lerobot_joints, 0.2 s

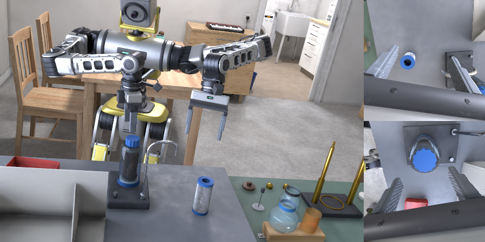R joints 86 -2 -75 82 -96 101 145, 402 91 260, 0 5 -100, 89 46 2, 77. L joints -41 122 44 99 -78 68 33, 499 341 321, 33 0 -94, 1 -100 0, 85. Torso joints 424. Base. Camera 1534 371 796, -91 -9 -40, -16 98 14
{"right_j1.pos": 85.9, "right_j2.pos": -1.7, "right_j3.pos": -75.5, "right_j4.pos": 82.4, "right_j5.pos": -95.9, "right_j6.pos": 101.3, "right_j7.pos": 145.4, "right_grip.pos": 70, "left_j1.pos": -41.1, "left_j2.pos": 121.6, "left_j3.pos": 44.3, "left_j4.pos": 99.3, "left_j5.pos": -77.5, "left_j6.pos": 68.4, "left_j7.pos": 32.8, "left_grip.pos": 77, "t1.pos": 424.2, "forward.pos": 0.0, "left.pos": 0.0, "turn_left.pos": 0.0}

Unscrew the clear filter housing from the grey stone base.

{"right_j1.pos": 88.9, "right_j2.pos": -5.0, "right_j3.pos": -79.9, "right_j4.pos": 77.6, "right_j5.pos": -93.1, "right_j6.pos": 99.7, "right_j7.pos": 149.7, "right_grip.pos": 70, "left_j1.pos": -41.0, "left_j2.pos": 121.7, "left_j3.pos": 44.4, "left_j4.pos": 99.2, "left_j5.pos": -77.6, "left_j6.pos": 68.2, "left_j7.pos": 32.8, "left_grip.pos": 77, "t1.pos": 423.3, "forward.pos": -0.1, "left.pos": 0.0, "turn_left.pos": 0.0}
